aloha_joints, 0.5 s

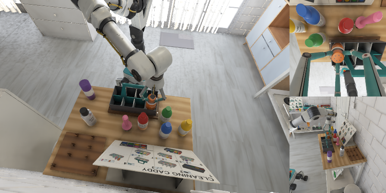R joints -3 122 -20 82 -49 73 -10, 437 -587 157, -4 8 -100, -99 15 5, 38, tips 0 -25 198, 21 12 199, -23 13 199. Torso joints 276. Base. Camera 575 -955 782, -24 48 -84, 87 48 3
[-0.047, 2.128, -0.341, 1.431, -0.851, 1.282, -0.179, 0.21, 0.000, -0.025, 0.198, 0.021, 0.012, 0.199, -0.023, 0.013, 0.199, 0.276, 0.000, 0.000, 0.000]

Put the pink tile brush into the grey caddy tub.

[-0.051, 2.119, -0.344, 1.440, -0.859, 1.264, -0.173, 0.13, 0.000, -0.007, 0.193, -0.003, -0.001, 0.190, 0.001, -0.002, 0.189, 0.276, 0.000, 0.000, 0.000]
